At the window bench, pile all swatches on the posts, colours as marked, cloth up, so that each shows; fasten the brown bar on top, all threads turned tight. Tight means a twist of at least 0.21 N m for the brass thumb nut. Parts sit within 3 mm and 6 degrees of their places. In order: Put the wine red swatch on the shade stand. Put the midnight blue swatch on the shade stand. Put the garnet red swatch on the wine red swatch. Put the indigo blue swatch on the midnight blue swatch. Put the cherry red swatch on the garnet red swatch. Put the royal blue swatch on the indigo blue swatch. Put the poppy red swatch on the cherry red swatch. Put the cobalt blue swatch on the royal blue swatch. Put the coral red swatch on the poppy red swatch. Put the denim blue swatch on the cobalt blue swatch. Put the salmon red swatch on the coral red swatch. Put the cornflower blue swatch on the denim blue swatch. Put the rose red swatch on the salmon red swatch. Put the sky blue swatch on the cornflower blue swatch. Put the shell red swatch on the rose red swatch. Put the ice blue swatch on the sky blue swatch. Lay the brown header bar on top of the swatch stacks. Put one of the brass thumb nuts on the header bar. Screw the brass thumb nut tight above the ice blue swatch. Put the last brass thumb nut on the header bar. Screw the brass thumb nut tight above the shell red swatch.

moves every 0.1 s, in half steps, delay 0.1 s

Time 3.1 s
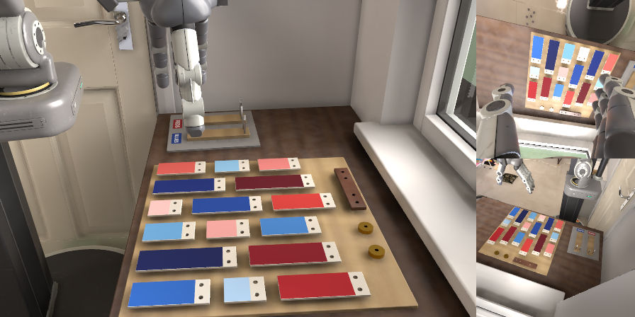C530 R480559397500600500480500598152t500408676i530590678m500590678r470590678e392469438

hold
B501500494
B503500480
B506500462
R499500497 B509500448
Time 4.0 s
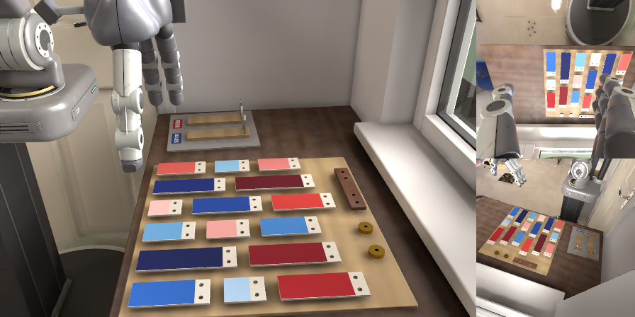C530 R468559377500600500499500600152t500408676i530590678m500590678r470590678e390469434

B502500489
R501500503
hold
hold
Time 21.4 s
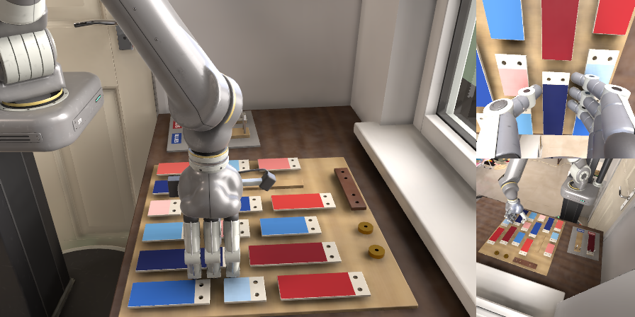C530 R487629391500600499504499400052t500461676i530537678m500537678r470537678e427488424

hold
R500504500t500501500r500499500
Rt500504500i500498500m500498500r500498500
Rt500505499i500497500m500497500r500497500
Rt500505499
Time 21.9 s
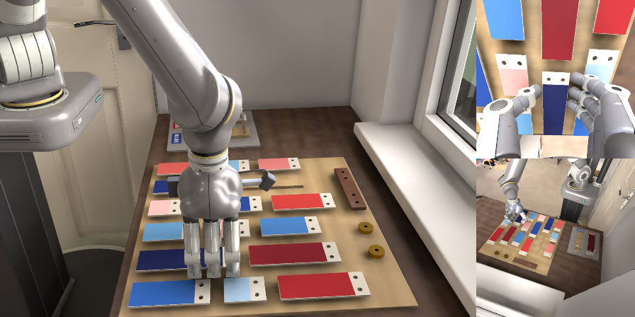C530 R487629391500600499504499400051t500462676i530536678m500536678r470535678e427488424

Rt500506499i500498500m500498500r500498500
Rm500498499r500498499
R500500500i500498499
R500490500
R500468500m500498500r500498500
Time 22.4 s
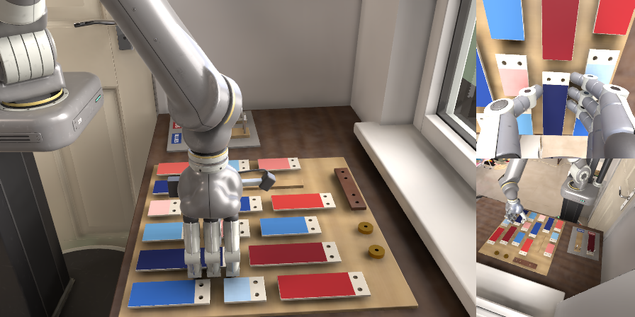C530 R487629391500600499504499400047t500464675i530534678m500534678r470534678e427488424

R500440504e472474520
R502426523
R503426553
R506444581
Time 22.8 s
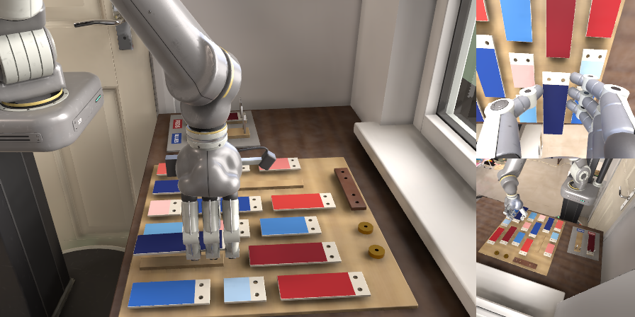C530 R487618393500600498504498400047t500464675i530534677m500534678r470534678e422483429

R507470597502498501500
R507492606
R508498609
R508498609
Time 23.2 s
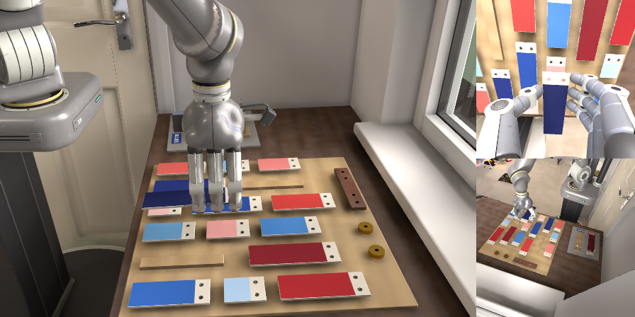C530 R488610410500600499505499400047t500464675i530534677m500534678r470534678e419476441

R508500609500498500500e499490533
R508500609
R506500608502498501500
R508500609
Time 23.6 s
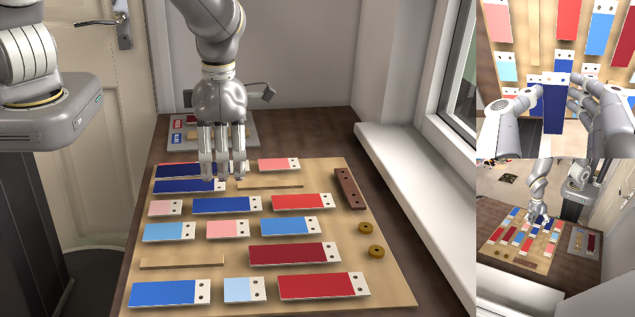C530 R490610437500600498505498400047t500464675i530534677m500534678r470534678e419474450

R508500609
R508500609
R508498609502498501500
R508500609
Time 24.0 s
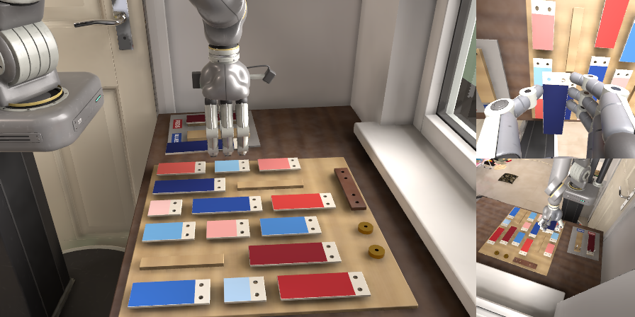C530 R492610461500600498506498400047t500464675i530534677m500534678r470534678e421473458

R506500608e519504521
R506500608503498499500
R508498609
R508500609
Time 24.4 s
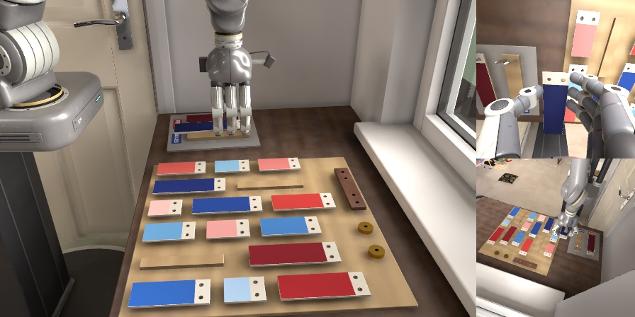C530 R494610486499600499507499400047t500464675i530534677m500534678r470534678e425474463

R509500607
R507506589
R504518560
R502520532
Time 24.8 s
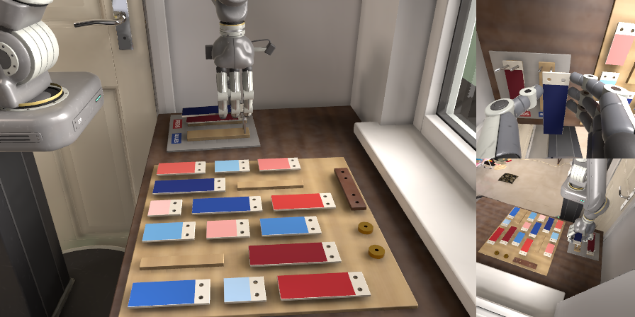C530 R496611508500600499508499400047t500464675i530534677m500534678r470534678e432477471

hold
hold
hold
hold
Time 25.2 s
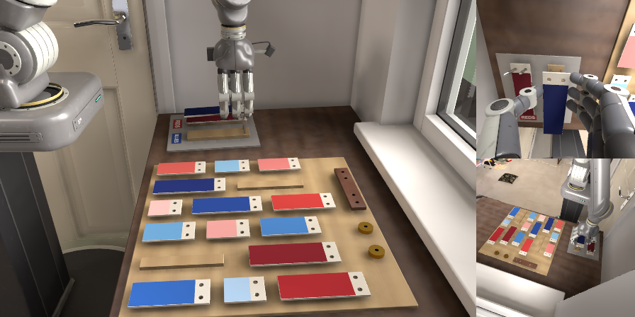C530 R496613512500600500508500400047t500464675i530534677m500534678r470534678e435478472

hold
hold
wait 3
R500510500499498502500
R499518502500498504500e521512495
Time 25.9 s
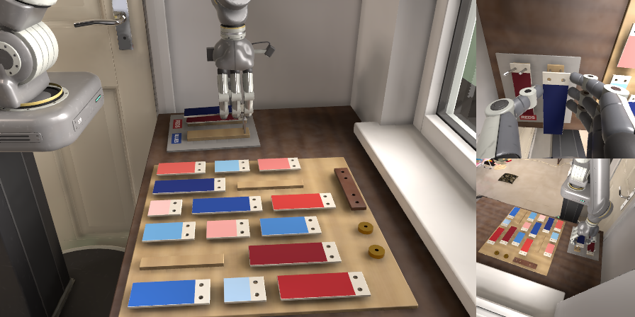C530 R496613512500600500508500400047t500464675i530534677m500534678r470534678e435478472

R499514502e517510493
hold
R500500500
hold
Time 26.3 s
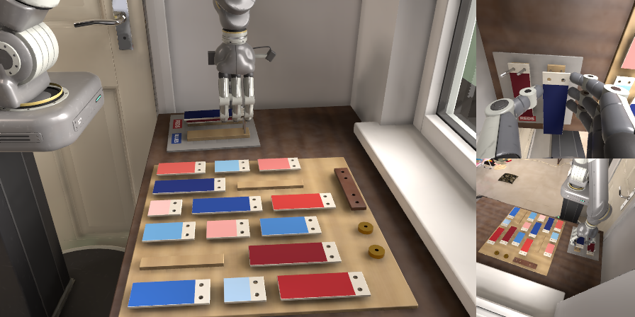C530 R496616512498600500509500400047t500464675i530534677m500534678r470534678e438480471

hold
R500502500
R500512500
R500520500
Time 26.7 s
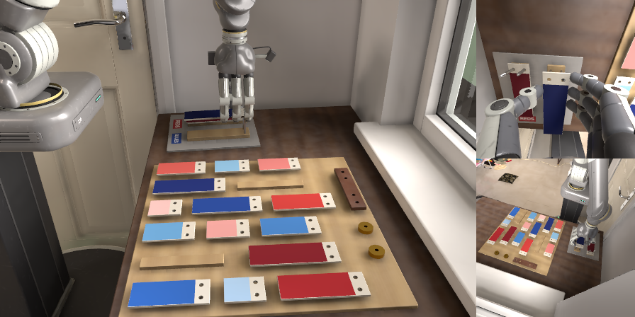C530 R496616512498600500509500400047t500464675i530534677m500534678r470534678e438480471

R498514499
hold
R500500500
hold
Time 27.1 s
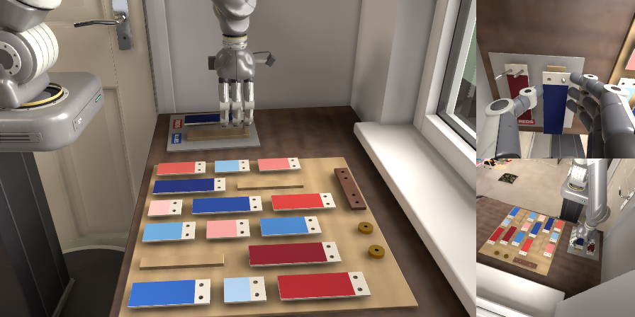C530 R496619512498600500508500400047t500464675i530534677m500534678r470534678e439481471

R502502501
R500504500
R500514500
R498524499
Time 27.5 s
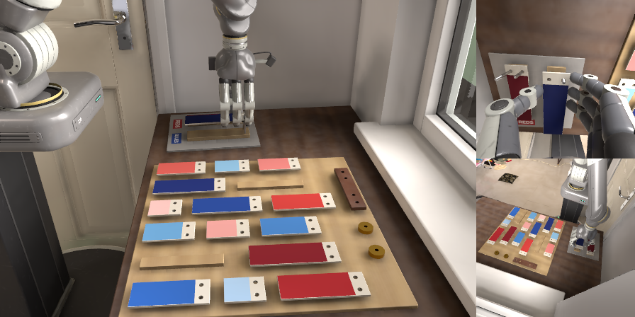C530 R496619513498600500508500400047t500464675i530534677m500534678r470534678e440481472

R498532499
R500534500
R500530500
R500520500
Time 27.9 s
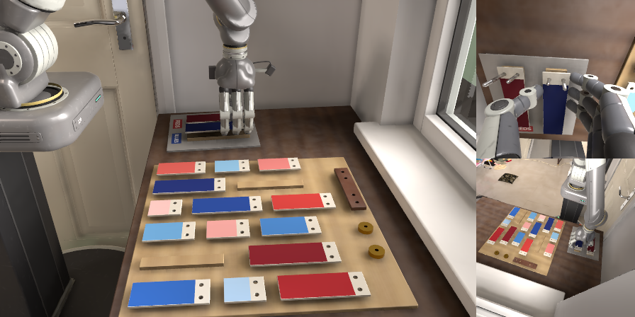C530 R496626512498600500509500400047t500464675i530534677m500534678r470534678e444484472

hold
hold
hold
R500500500
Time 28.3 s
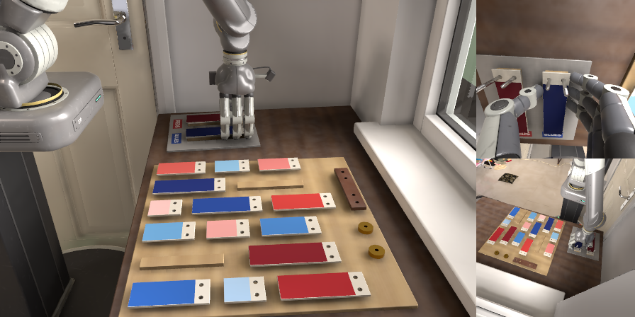C530 R496628512498600500508500400047t500464675i530534677m500534678r470534678e446485473

Ri500499501
Rt500501500i500499500m500499500r500499500
Rt500499500i500501500m500501500r500501500
Rt500498500i500502499m500502500r500502500
hold
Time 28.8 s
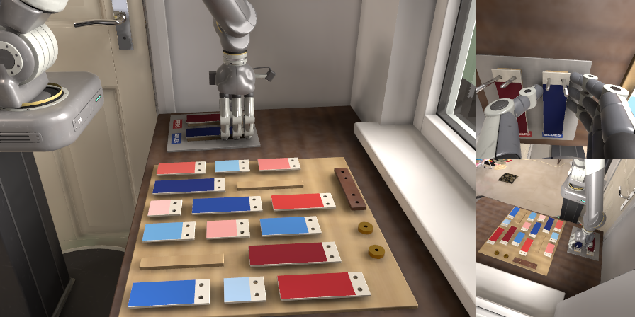C530 R496629512498600500508500400048t500463676i530534678m500534678r470534678e446485473

Ri500501500
R500496500t500499500m500501500r500501500
R500480500r500501500
R501458498
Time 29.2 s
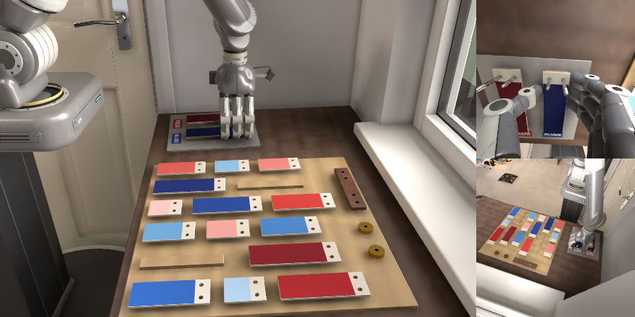C530 R496628513498600500508500400051t500462676i530536677m500536678r470536678e445485473

R501430498
R503414490i500501500e447466485
R512432459e457476474
R522462424e474488467
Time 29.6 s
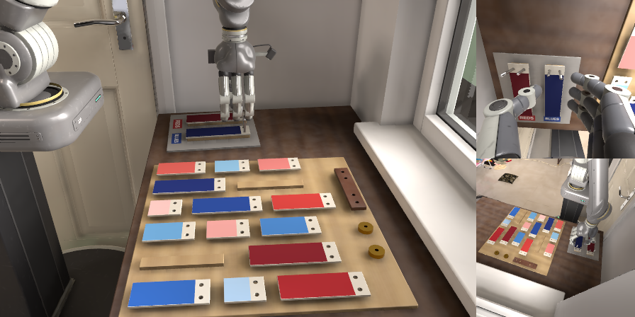C530 R497612511499600500509500400051t500462676i530536678m500536678r470536678e436479471

R529488405e490496466
R530498399500502500500e499500466
R530502399e503504463
R530504399e504508464
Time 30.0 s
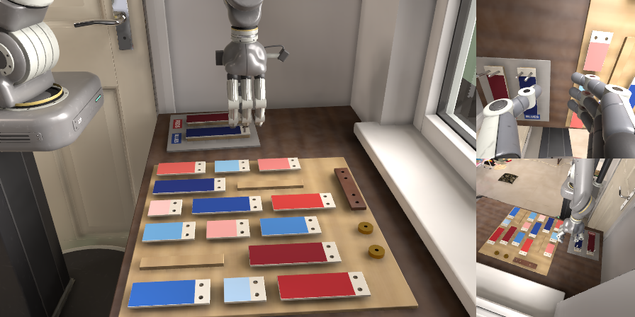C530 R503610490498600500508500400051t500462676i530537678m500536678r470536678e433477464

R528504398498502499500e506510465
R530504399e507510463
R530504399e510512462
R530504399e510514462
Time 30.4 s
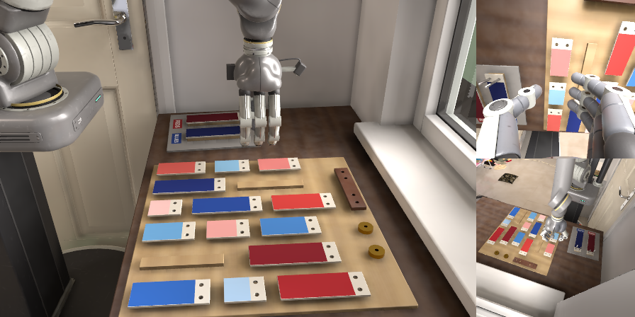C530 R509610467499600500507500400051t500462676i530537678m500536678r470536678e434479455

R530504399498502499500e512516463
R530502399e512518462
R530504399e513522460
R530504399498502499500e513524460
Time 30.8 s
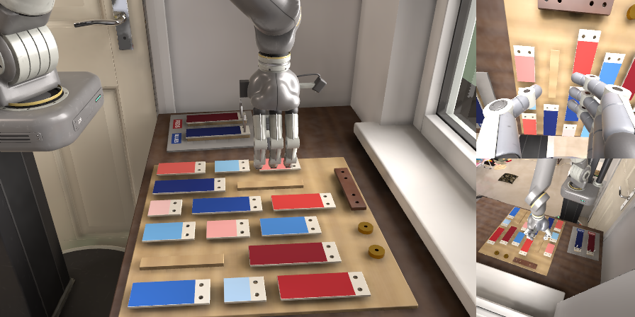C530 R516611445499600499506500400051t500462676i530537678m500536678r470536678e437483447

R528502398
R528502398
R530504399499502497500
R529504401
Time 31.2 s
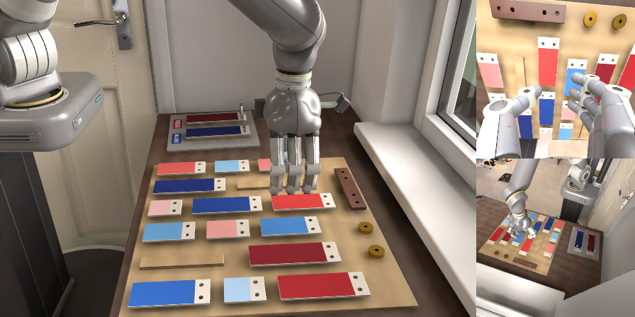C530 R522612422499600499505499400051t500462676i530537678m500536678r470536678e440489437

R530504399498502499500
R529506401e520544454
R527520411
R522536424
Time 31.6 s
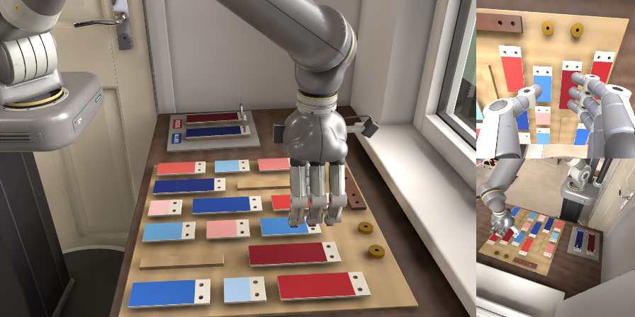C530 R529613400499600499504499400051t500462676i530537678m500536678r470537678e445498428

R514544458
R505542485
R501532498
R499524502
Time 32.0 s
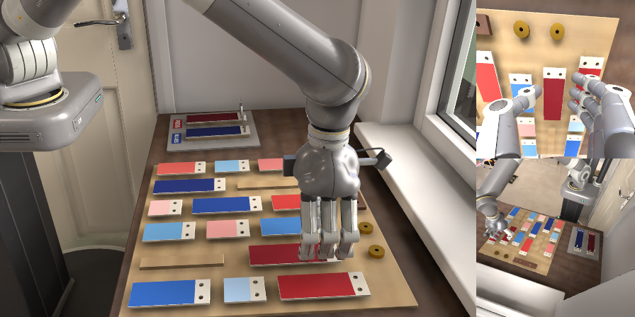C530 R531622392499600499504499400052t500462676i530537678m500536678r470537678e449507422

R501514503
hold
hold
hold
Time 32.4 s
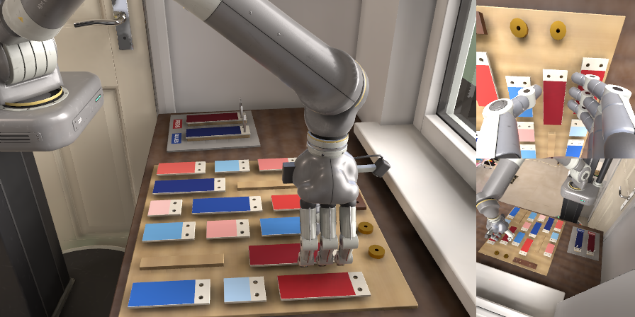C530 R531625392499600498504499400052t500462676i530537678m500536678r470537678e450508422

R499510502
R501520503
R501524503
R500520500
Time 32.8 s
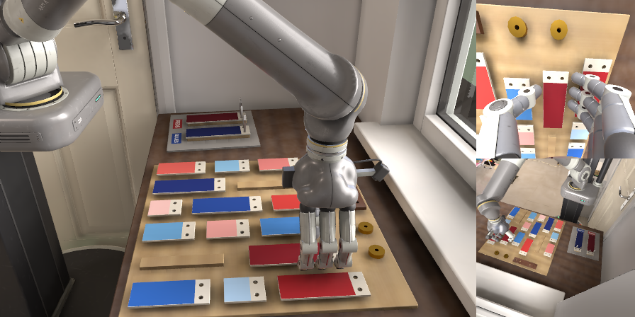C530 R531628393500600498504498400052t500462676i530537678m500536678r470537678e451509422

R498512499
R500504500
hold
Rt500499501
Rt500503501i500497501m500496500r500496500
Rt500504500i500496500
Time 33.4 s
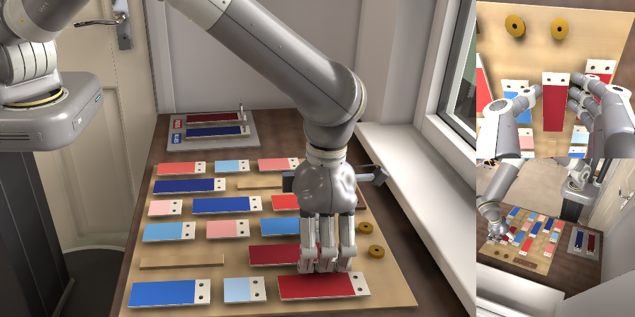C530 R531629393500600499504499400051t500462676i530537678m500536678r470536678e451510421

Ri500496500r500496500
Ri500500499m500499500r500499500
Rt500505499i500499500
hold
R499502497t500506499m500498499r500498499
R499494497
R500482500
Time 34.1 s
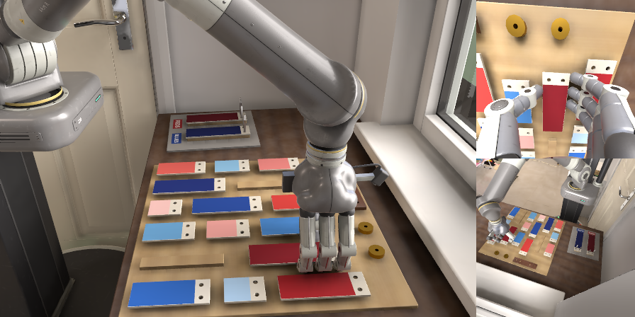C530 R531629393500600499504499400047t500464676i530534678m500534678r470533678e451510421

R500454504i500498500m500497500
R496430512r500497500
R490422538e471450523
R482432567
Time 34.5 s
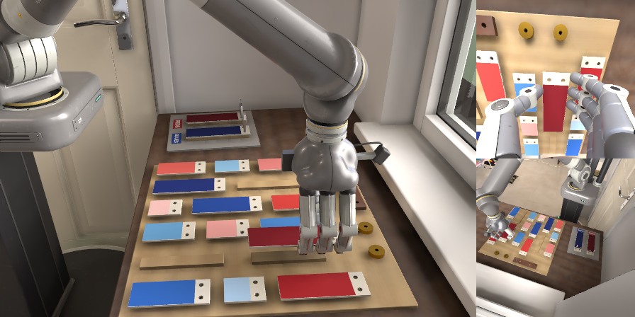C530 R531618395500600498504498400046t500464676i530534678m500534678r470534678e449505424

R476458589
R473482603
R472496606
R472498606502498501500
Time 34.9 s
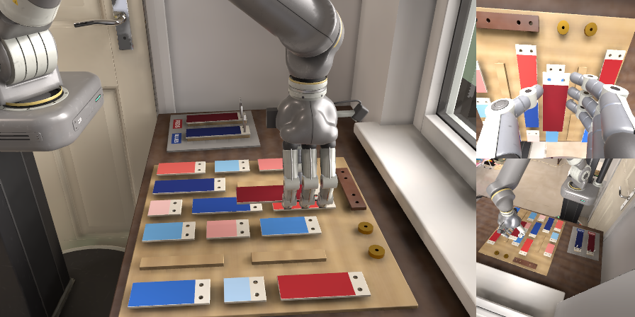C530 R526610412500600498504498400046t500464676i530534678m500534678r470534678e442493433

R472500606e481472538
R472500606e484476537
R472500606e487476540
R472498606502498501500e488478541
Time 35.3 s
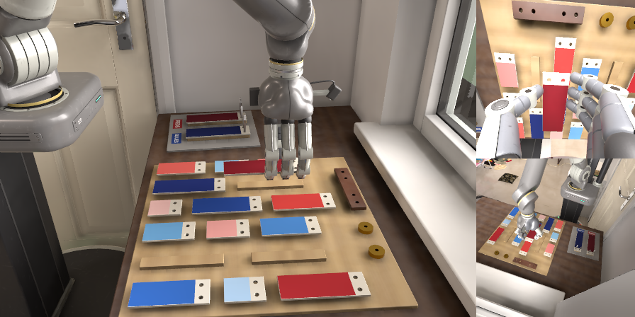C530 R520610435500600498505498400046t500464676i530534678m500534678r470534678e438486442

R472500606e489480539
R472500605e492484538
R472498605e494486539
R472498606e494488539
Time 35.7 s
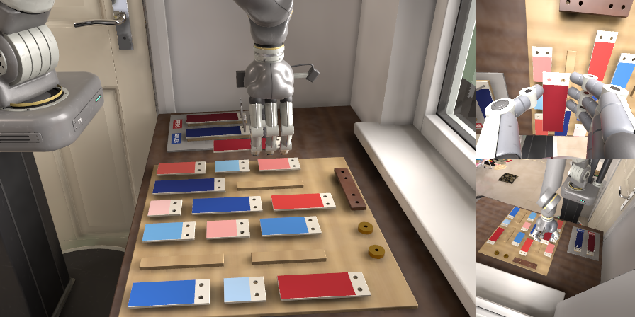C530 R513610462500600499506499400046t500464676i530534678m500534678r470534678e436481451

R472498606502498501500
R472500606
R472500606
R472500606500498500500
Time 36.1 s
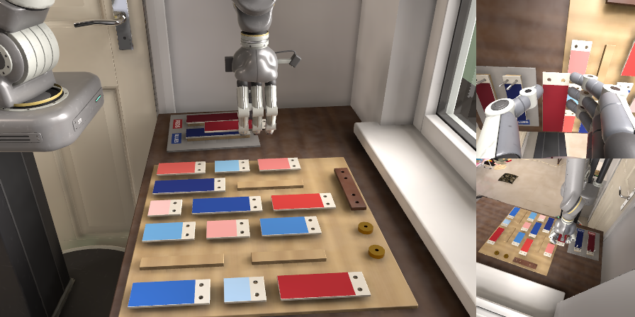C530 R508610482500600499506499400046t500464676i530534678m500534678r470534678e434479460

R472500605
R472500605e506502532
R472498606
R472498606502498501500
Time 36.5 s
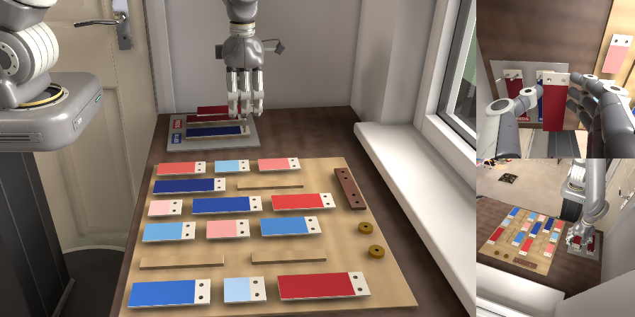C530 R502610506500600499507499400046t500464676i530534678m500534678r470534678e435478469

R472500605
R474504597
R482512572
R489520544
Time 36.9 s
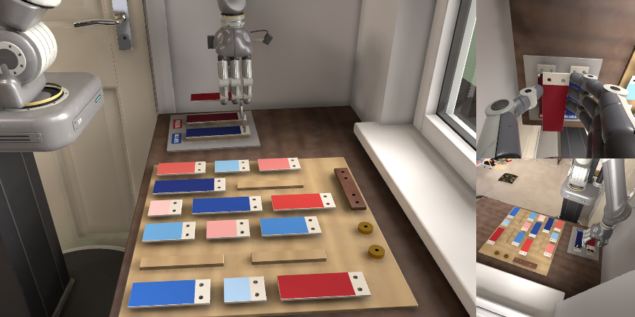C530 R496610529500600499508499400046t500464676i530534678m500534678r470534678e437480478

R496516518
hold
hold
Rt500504499i500497499
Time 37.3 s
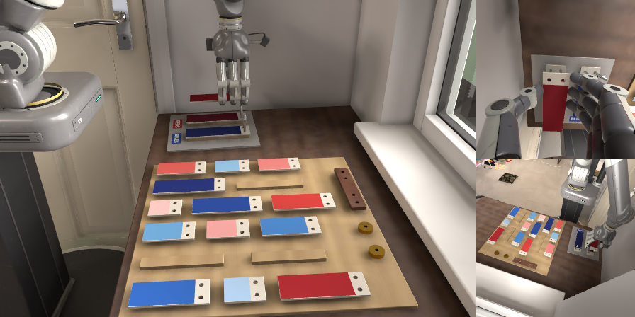C530 R494613535499600499508499400046t500464676i530534678m500534678r470533678e440482482

R500500500
R499508502
R499516502500498500500
R500514500
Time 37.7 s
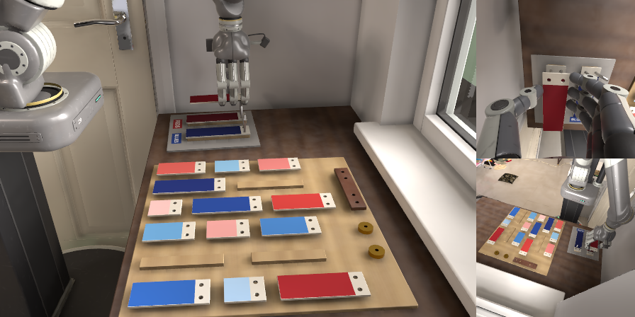C530 R494614535499600499508499400046t500464676i530534678m500534678r470533678e440482482

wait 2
R501500498
hold
R500502500
R499512502e512508499
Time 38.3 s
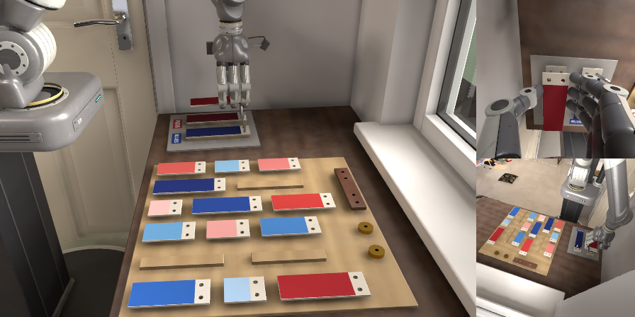C530 R494616535500600499509499400046t500464676i530534678m500533678r470533678e441483482

R500520500e515510501
R498516499e510508503
Re504502502
R500500500498500499500
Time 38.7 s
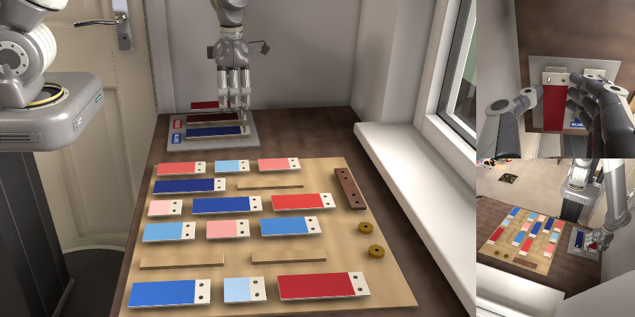C530 R494619535499600499509499400046t500464676i530534678m500533678r470533678e443484482

hold
R502500501500500500500
R500504500
R500520500
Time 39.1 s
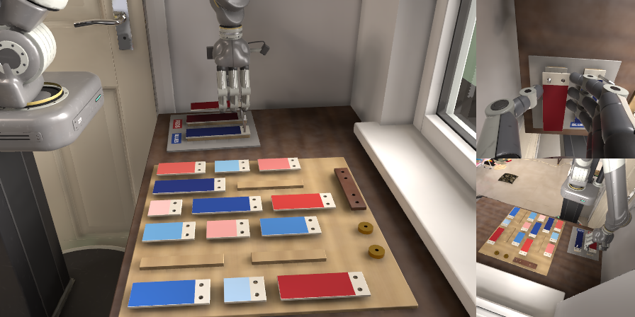C530 R494619535500600499509499400046t500464676i530534678m500533678r470533678e444484482

R500536500
R501540498
R500532500
R498518499t500505500
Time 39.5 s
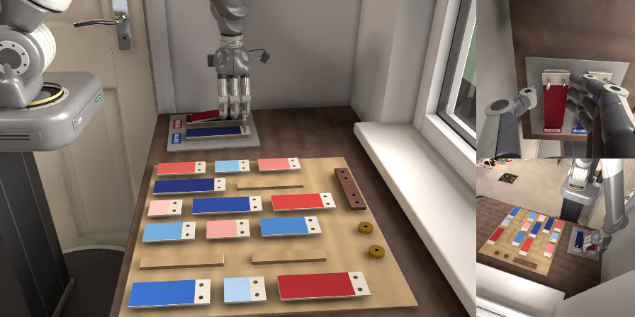C530 R495625535499600499509499400045t500465675i530533678m500533678r470531678e447487484

Rr500499500
hold
Rt500504499m500498500
Rm500499500
